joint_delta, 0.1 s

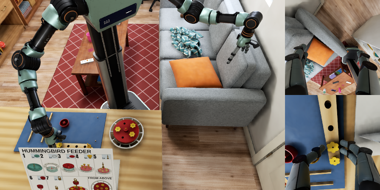R joints -18 54 74 59 -63 29, 315 -604 40, 0 0 -100, 72 -69 0, 38, tips 0 -28 145, 12 28 147, -12 28 147. L joints 45 30 57 22 -105 74, 599 488 274, 0 0 -100, 0 -100 0, 126, tips 0 75 145, 12 -74 147, -12 -74 147. Torso joints 932. Base. Camera 981 -487 1111, -48 35 -80, 61 79 -3

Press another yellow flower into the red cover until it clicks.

R498502500504503496496t500504500i500495500m500495500 B500500500
